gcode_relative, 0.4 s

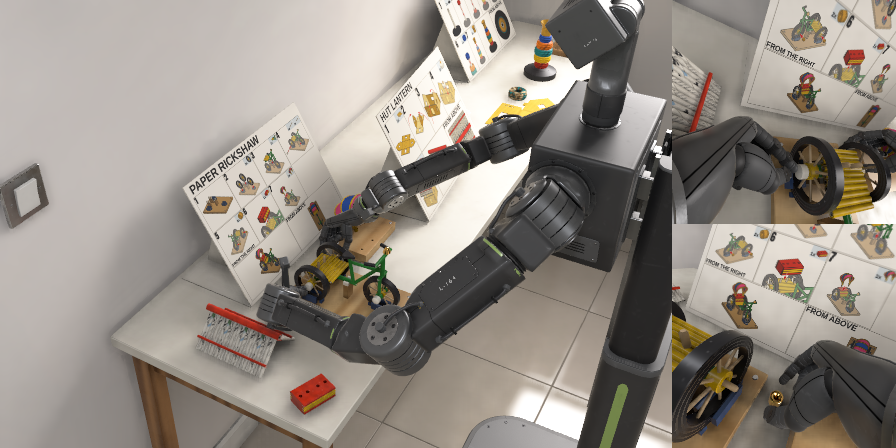R 574 2 804, -1 41 -91, 100 0 -1, 18, tips 13 18 105, 13 61 106, 5 37 62, -8 34 55, -18 33 50. L 548 179 834, -24 -89 -39, -85 0 53, 0, tips 8 -39 102, 18 -39 104, 5 -37 58, -8 -35 51, -18 -34 46. Base. Camera -133 1268 1984, 39 -70 -60, -88 -48 0

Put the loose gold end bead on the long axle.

T1 G91 G1 X0.2 Y0.9 Z-5.0 A0.0 B0.0 C0.0 S17.6
T2 G91 G1 X0.0 Y0.0 Z0.0 A0.0 B0.0 C0.0 S0.1
